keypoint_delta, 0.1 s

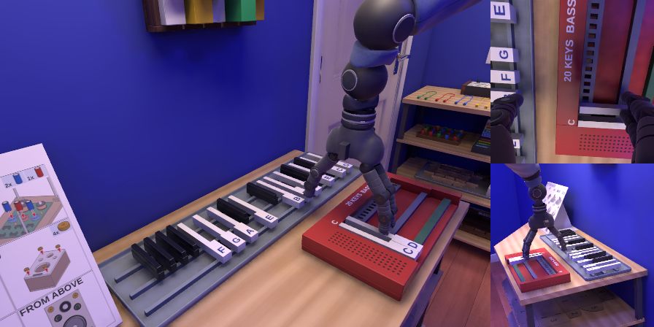R 203 376 572, -1 100 0, 73 1 -69, 152, tips 0 -90 176, 15 88 178, -15 90 177. Base. Camera 438, -1 43 90, 100 3 0

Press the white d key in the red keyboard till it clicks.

R502506498496496504496504504t500500500i500500500m500497501 B500500500
